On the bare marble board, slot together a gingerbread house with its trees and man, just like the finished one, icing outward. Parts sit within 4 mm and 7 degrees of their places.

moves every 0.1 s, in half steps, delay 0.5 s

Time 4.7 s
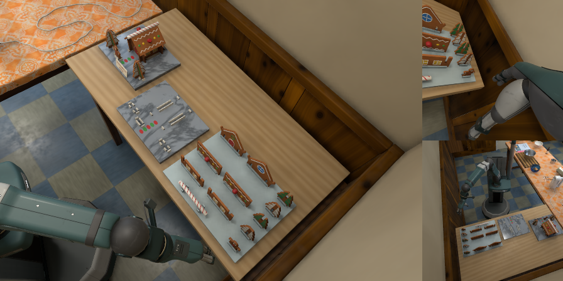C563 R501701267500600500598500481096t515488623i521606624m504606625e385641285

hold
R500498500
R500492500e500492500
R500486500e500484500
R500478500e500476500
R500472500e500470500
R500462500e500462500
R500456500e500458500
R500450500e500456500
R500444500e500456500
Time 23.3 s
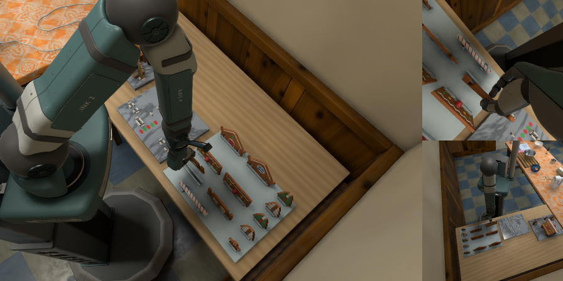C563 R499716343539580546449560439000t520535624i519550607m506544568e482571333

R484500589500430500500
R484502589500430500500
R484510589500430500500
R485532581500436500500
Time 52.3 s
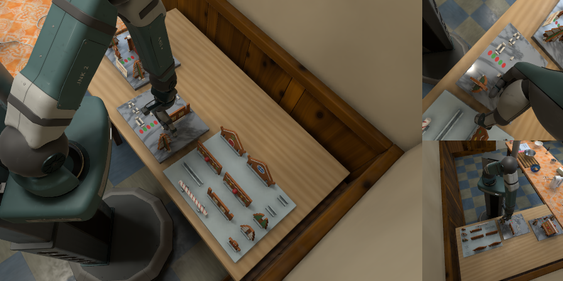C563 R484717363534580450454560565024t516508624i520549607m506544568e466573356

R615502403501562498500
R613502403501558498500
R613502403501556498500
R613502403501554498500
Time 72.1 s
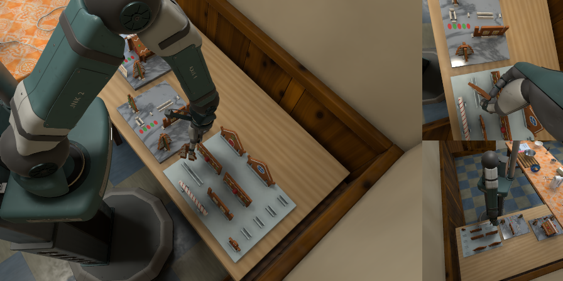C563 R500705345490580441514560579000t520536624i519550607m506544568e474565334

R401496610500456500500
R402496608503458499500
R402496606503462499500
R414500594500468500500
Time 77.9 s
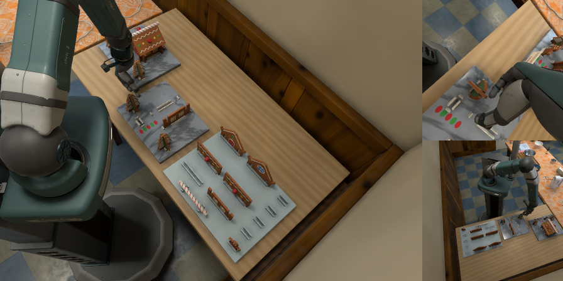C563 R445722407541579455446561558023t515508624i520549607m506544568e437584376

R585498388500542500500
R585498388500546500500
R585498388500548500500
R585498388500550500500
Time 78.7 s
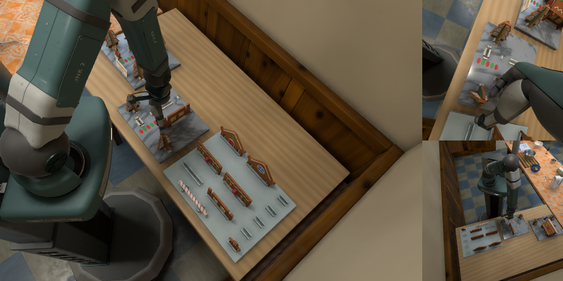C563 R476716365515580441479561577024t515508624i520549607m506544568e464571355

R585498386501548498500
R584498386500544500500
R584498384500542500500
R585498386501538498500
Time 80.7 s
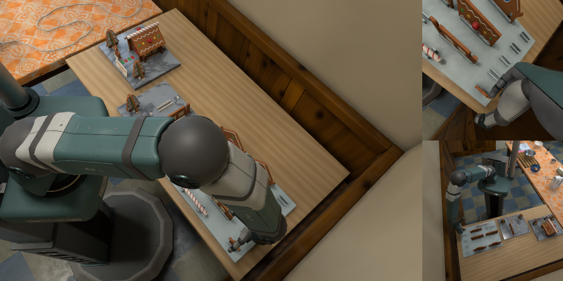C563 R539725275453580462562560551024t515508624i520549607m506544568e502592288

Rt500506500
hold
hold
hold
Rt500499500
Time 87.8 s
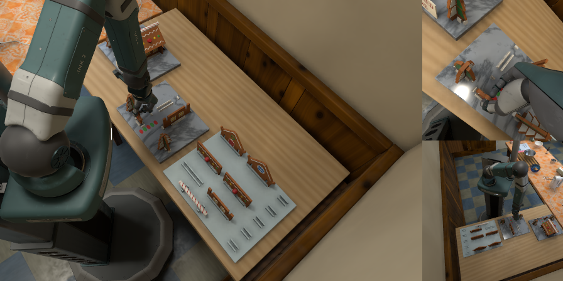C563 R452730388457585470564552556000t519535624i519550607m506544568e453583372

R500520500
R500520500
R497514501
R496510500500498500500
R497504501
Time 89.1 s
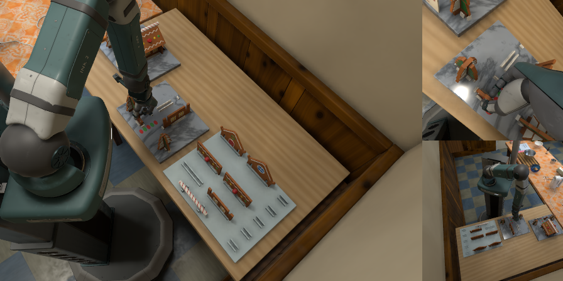C563 R452735388458585469562552559000t520535624i519550607m506544568e454588374

hold
hold
Rt500498500
Rt500498500
Rt500498500
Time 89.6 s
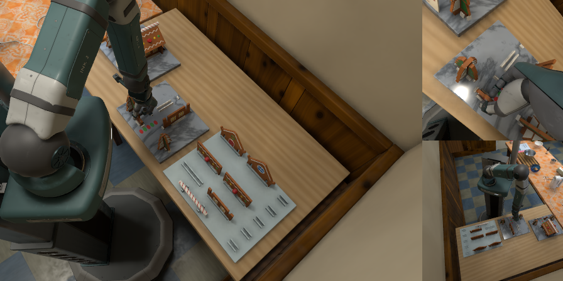C563 R451735388458585469562552559001t520531625i520549607m506544568e454588375

Rt500497500
R500498500t496481500
R502490501
R504474502t496485499
R503450503
R503432497500504500500
R518430477501522503500t500499500
R535442458501544503500
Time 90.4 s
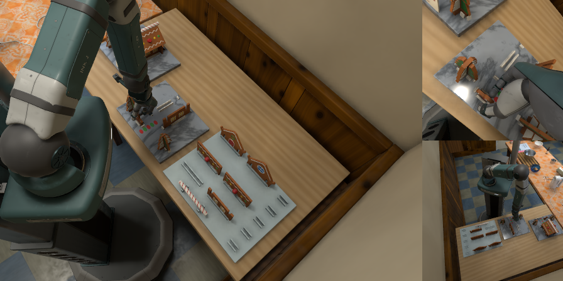C563 R451735388458585469562552559008t519523625i520549607m506544568e454588374

R548466444500560504500
R555484437499566506500
R556496435498568506500
R555500432499570506500
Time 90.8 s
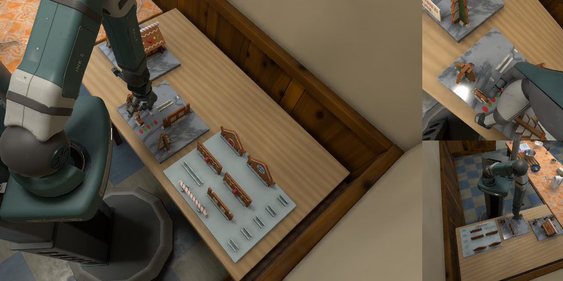C563 R452726388458585469563552558023t515509624i520549607m506544568e452579369

R554502434500570504500
R554502434500570504500
R552502435500570504500
R552502435501570503500
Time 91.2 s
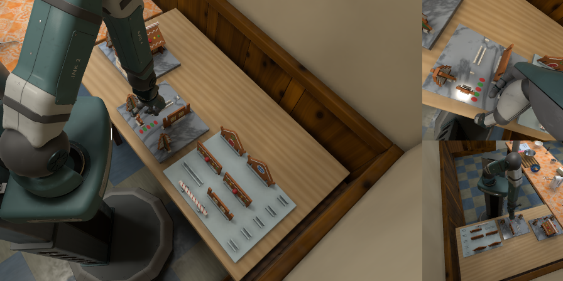C563 R461717379447584489579553530024t516508624i520549607m506544568e459571359

R552502435501570503500
R552502435500570504500
R552502435500570504500
R551502437501570503500
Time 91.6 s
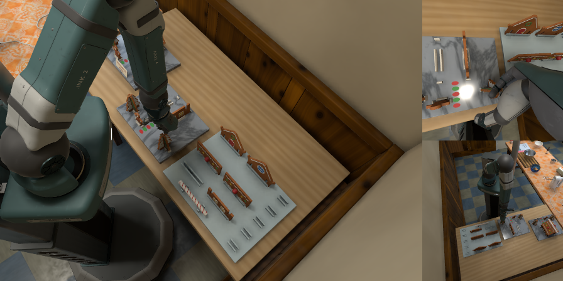C563 R471717366446582516582556488024t516508625i520549607m506544568e469570350

R551502437501570503500
R551502437501570503500
R553500436501570503500
R553500436501570503500
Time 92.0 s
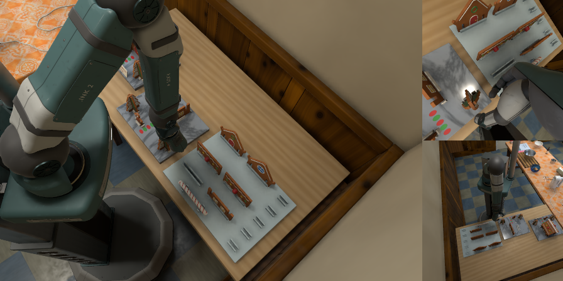C563 R483717354459581542564559450024t516508625i520549607m506544568e478570340

R553502436501570503500
R555502437501570503500
R558502436500570504500
R561502435500570504500
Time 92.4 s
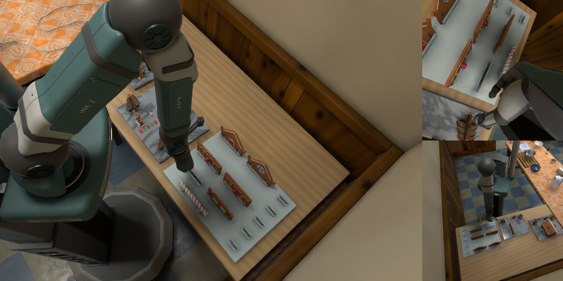C563 R494718342483580558530560426024t516508625i520549607m506544568e484571329

R561502435501568503500
R560504436501566503500
R551516446499556502500
R541530461499542502500
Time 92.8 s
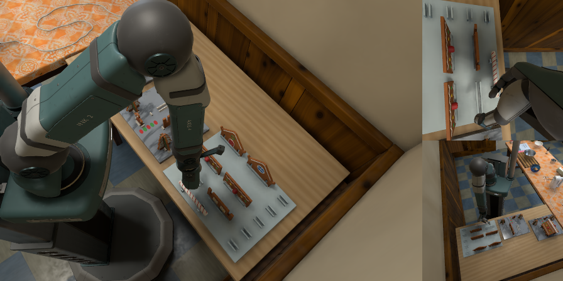C563 R507718329513579560489561422024t516508625i520549607m506544568e488571318

R525534478500524500500
R508530491
R501516498
R498506499500500500500
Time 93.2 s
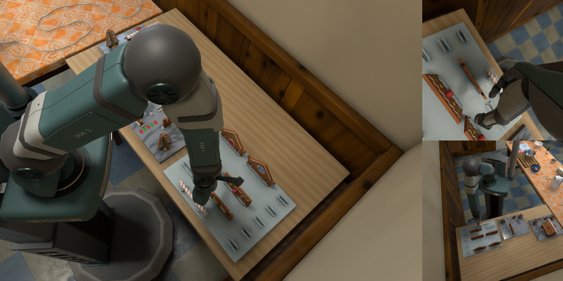C563 R520718315538580547451560437024t516508625i520549607m506544568e491573309

R500500500
hold
hold
hold
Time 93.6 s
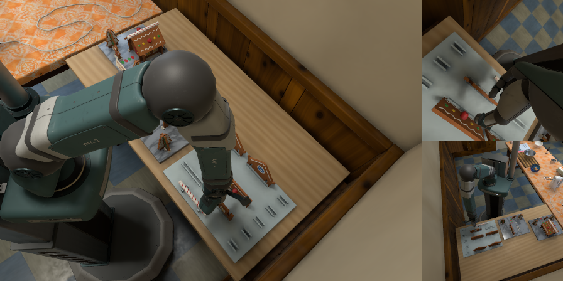C563 R526725308546580539439560449024t516508625i520549607m506544568e496580306

Rt500508500
Rt500514500
Rt500513500
hold
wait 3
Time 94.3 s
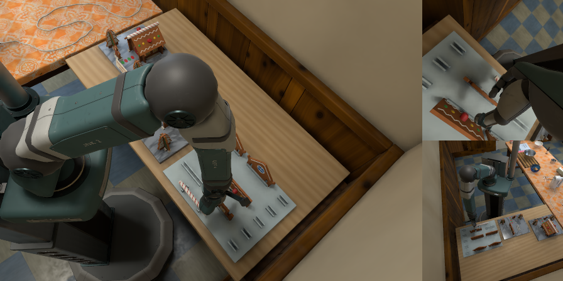C563 R526725308546580539439560449022t516509625i520549607m506544568e497580306

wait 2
R496512498500502500500t500497500
R494524498
R494538498
R496546498
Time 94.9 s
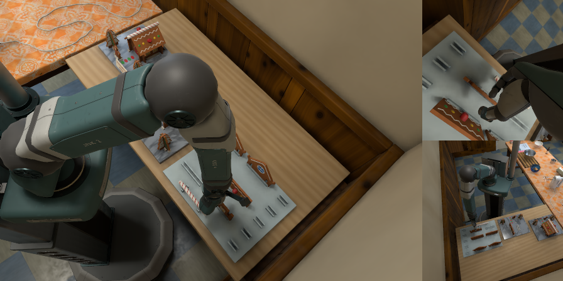C563 R526725308546580539439560449010t516522625i520549607m506544568e497580306

R500542500t501500500
R500530500
R500516500
hold
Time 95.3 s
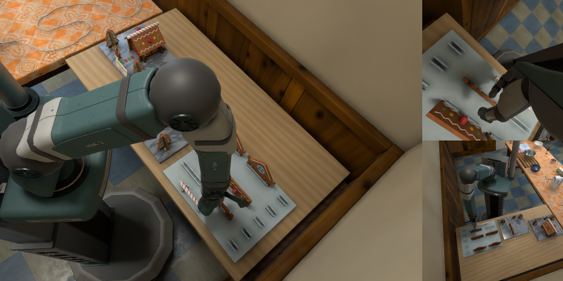C563 R525729308546580538438560449012t515520625i520549607m506544568e498582306

hold
Rt501500500
Rt500497500
Rt501505500
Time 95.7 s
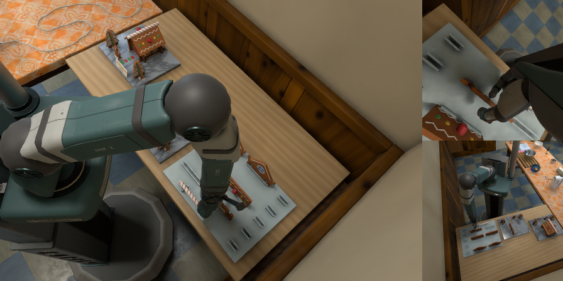C563 R525737308546580538438560449012t516519625i520549607m506544568e502590306

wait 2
Rt501505500
Rt501505500
Rt501505500
Rt500505500
Rt500505500
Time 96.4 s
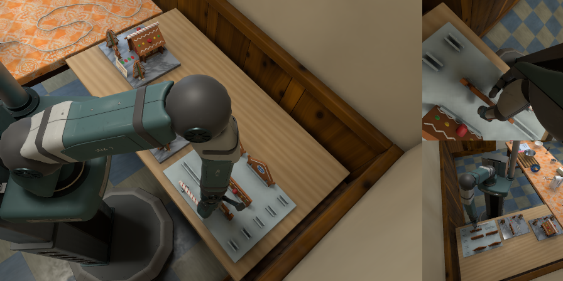C563 R525737308546580538438560449009t517523625i520549607m506544568e503590306

Rt500505500
Rt501505499
Rt501505499
Rt501505499
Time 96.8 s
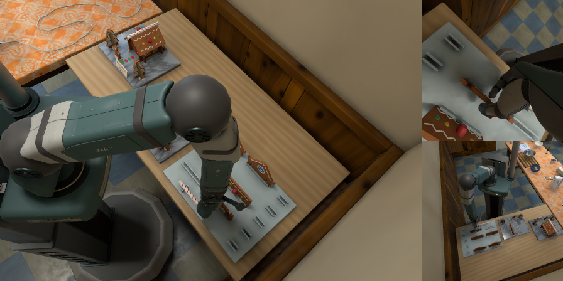C563 R525737308546580538438560449004t518528625i520549607m506544568e503590306

hold
R500494500
R500486500
R500468500
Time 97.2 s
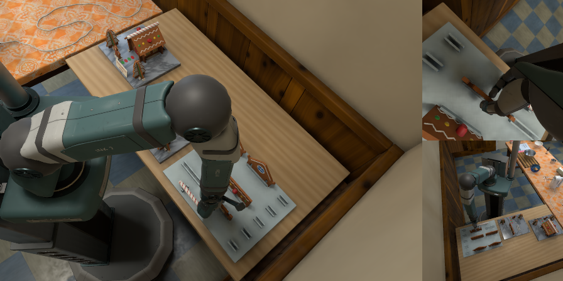C563 R525737308546580538438560449000t519533624i520549607m506544568e503590306

R499446502
R495418507500492500500
R491402516500478500500
R482414532500456500500
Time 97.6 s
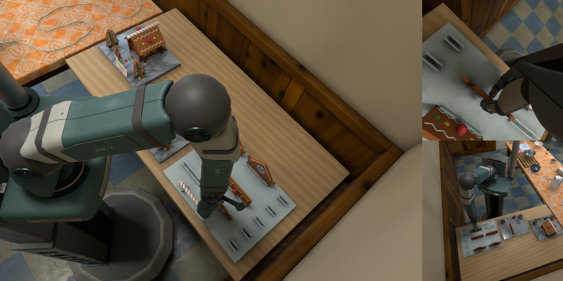C563 R525736308546580538438560449000t519535624i519550607m506544568e503590306

R475440548500436500500
R474466556500426500500
R474480556500426500500
R475490554500426500500
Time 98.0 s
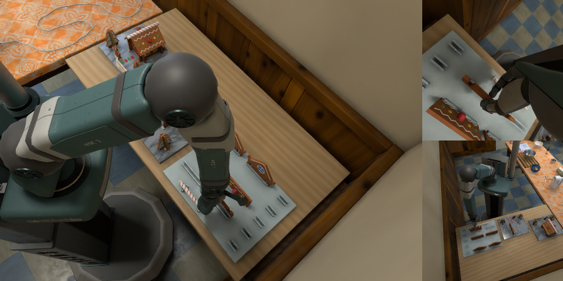C563 R525723309545580540440560447000t519535624i519550607m506544568e497580306

R475498554500426500500
R476500555500426500500
R478500556500426500500
R478500556500426500500
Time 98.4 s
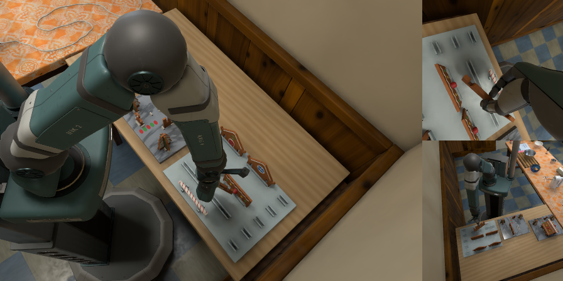C563 R519711320523580556470560426000t519535624i519550607m506544568e486568310

R476500555500426500500
R478500556500426500500
R478500556500426500500
R477500558501426498500
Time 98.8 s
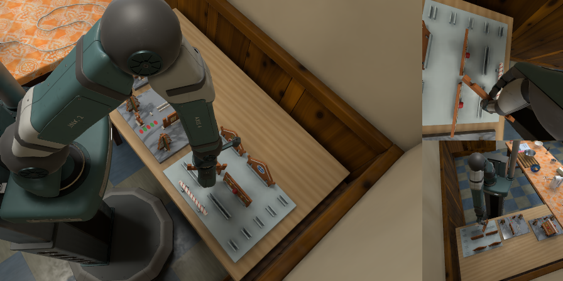C563 R512711331491580559512560421000t519535624i519550607m506544568e484567316

R477500558501426498500
R477500558500426500500
R477500558500426500500
R477500560500426500500
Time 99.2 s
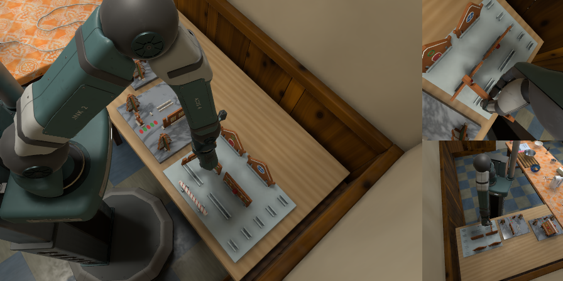C563 R506711343461580546551560439000t519535624i519550607m506544568e483568324

R477500560500426500500
R475500559500426500500
R475500559500426500500
R474500561501426498500
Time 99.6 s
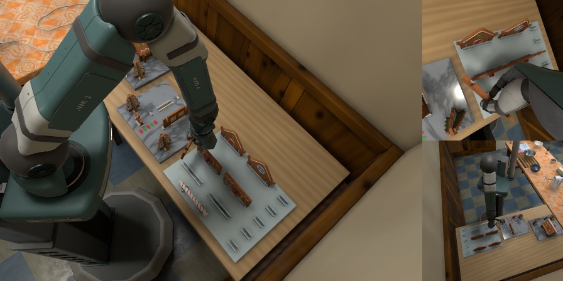C563 R501711354443580520576560474000t519535624i519550607m506544568e480569332

R472500560501426498500
R470500559500426500500
R470500559500428500500
R468500560500428500500
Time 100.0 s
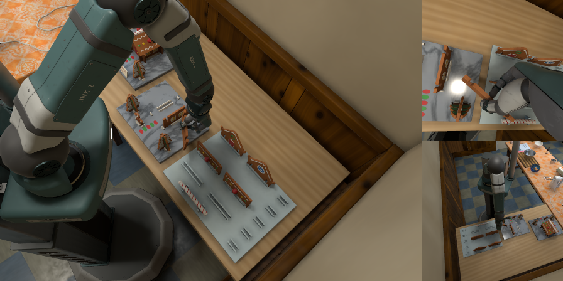C563 R496711365441580487578560517000t519535624i519550607m506544568e477570341

R466500559500426500500
R467500558500426500500
R467500558501426498500
R465500557501426498500
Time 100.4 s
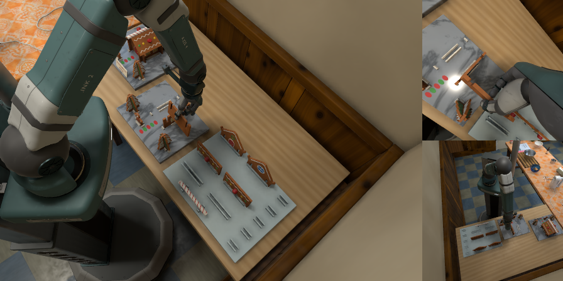C563 R490711377457580459558560555000t519535624i519550607m506544568e472572350

R463500556500428500500
R463500556500428500500
R463504556500428500500
R464524554500428500500
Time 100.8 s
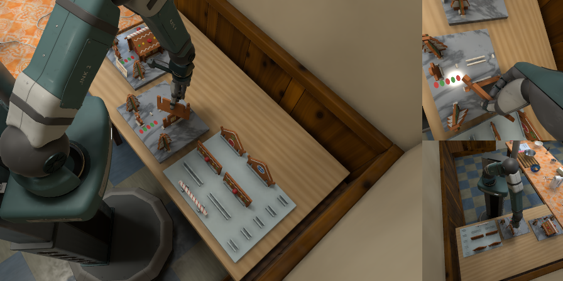C563 R485711387480580444527560575000t519535624i519550607m506544568e466575358

R468546549500434500500
R476570535500452500500
R487580521503474499500
R495566507503490499500
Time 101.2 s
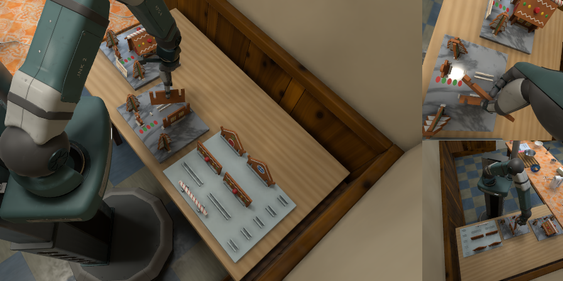C563 R478711401516580442479560577000t519535624i519550607m506544568e458578365

R498542499
R500520500
R501506498500500500500
R500500500
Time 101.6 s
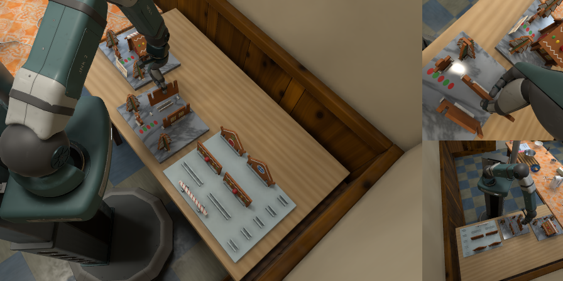C563 R473722410538580453450560562000t519535624i519550607m506544568e454586374

hold
R498500499500498500500
R498504499500494500500
R496508500497492501500
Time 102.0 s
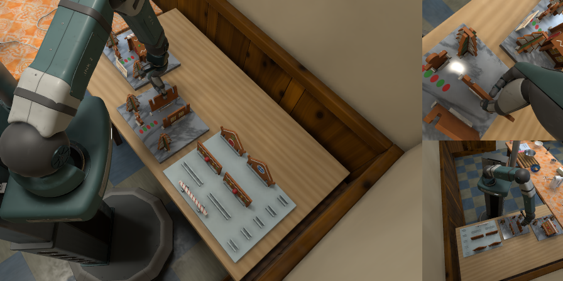C563 R473730411539580455449560562000t519535624i519550607m506544568e454594378

R497514501497494501500
R500518500
R504516495
R505510493
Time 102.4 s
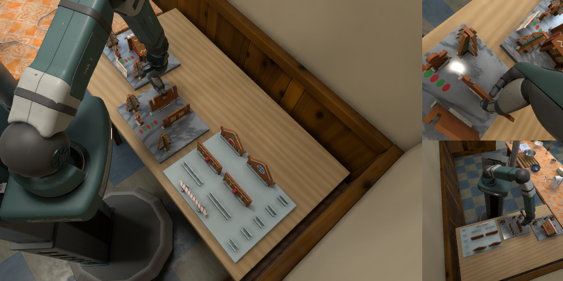C563 R473731411540580455448560561000t519535624i519550607m506544568e454594378

R506506492500502500500
R505504493
hold
Rt503503500
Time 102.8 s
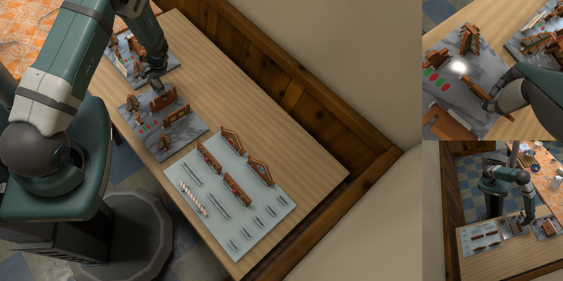C563 R472734411541580456445560558000t519535624i519550607m506544568e454597379

Rt503503499
hold
Rt500498500
hold
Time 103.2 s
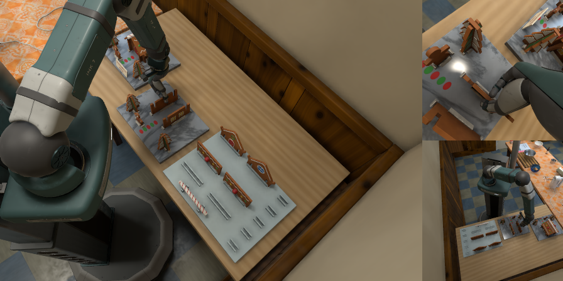C563 R473735410541580455446560559000t519535624i519550607m506544568e455598379

hold
Rt500498500
Rt500498500
Rt500498500
Rt500498500
Rt500497500
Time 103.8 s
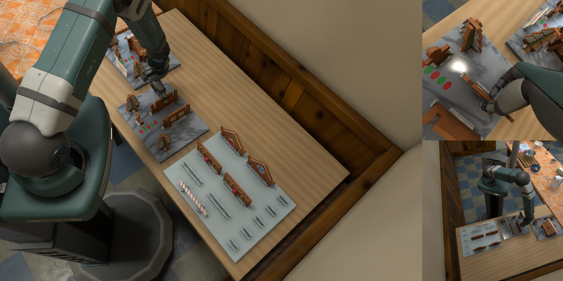C563 R473735410541580455446560559000t520533625i519550607m506544568e456598379

hold
Rt500497500
Rt500497500
Rt500497500
Rt500496500
Rt495482500
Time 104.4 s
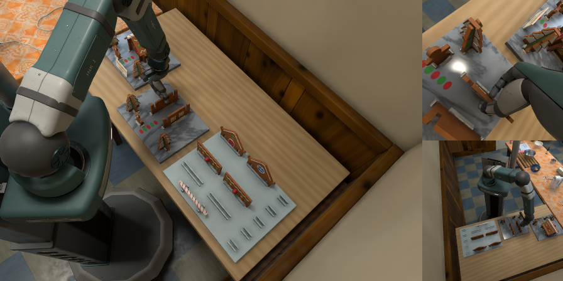C563 R473735410541580455446560559003t520529625i520549607m506544568e456598379

R497488501
R497472501
R505450498500504500500t499495499
R519436486500510500500
R554448460500526500500
R590468436500544500500
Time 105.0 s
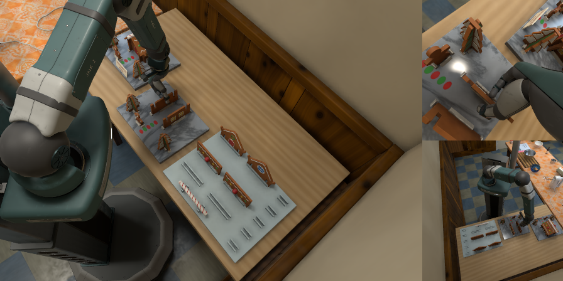C563 R473735410541580455446560559010t519521625i520549607m506544568e456598379

R614482421500558500500
R619484416500562500500
R618484413500562500500
R618486411500562500500
